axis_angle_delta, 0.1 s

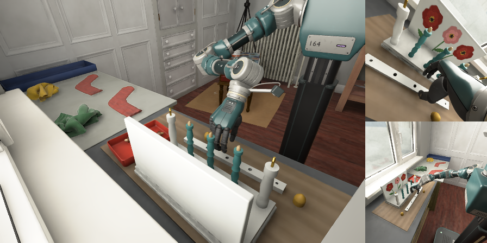R 528 -99 87, 0 0 -100, 100 0 0, 44, tips 14 17 124, 24 76 125, 6 76 125, -10 41 65, -22 40 59. Base. Camera 952 134 484, -59 -59 -55, -68 73 -5

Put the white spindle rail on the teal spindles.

position: 0.0 -0.1 -1.0; rotation: 0.70 -0.69 -0.17 0.1; gripper: 4.3; thumb: 0.1 0.1 0.0; index: -0.1 0.0 0.0; middle: 0.0 0.0 0.0; ring: 0.0 0.0 0.0; little: 0.0 0.0 0.0
base: 0.0 0.0 0.0
